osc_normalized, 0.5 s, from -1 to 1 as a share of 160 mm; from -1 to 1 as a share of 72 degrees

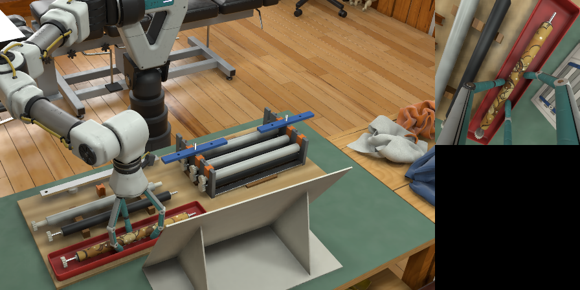R 641 -338 29, 0 0 -100, 100 0 0, 59, tips 0 -14 201, 41 25 200, -40 25 200. Base. Camera 1524 -677 958, -69 44 -58, 51 86 4

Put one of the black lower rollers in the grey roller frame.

[-0.002, 0.001, 0.295, 0.000, 0.000, 0.000, 0.33, 0.000, 0.000, 0.000, 0.000, 0.000, 0.000, 0.000, 0.000, 0.000, 0.000, 0.000, 0.000]
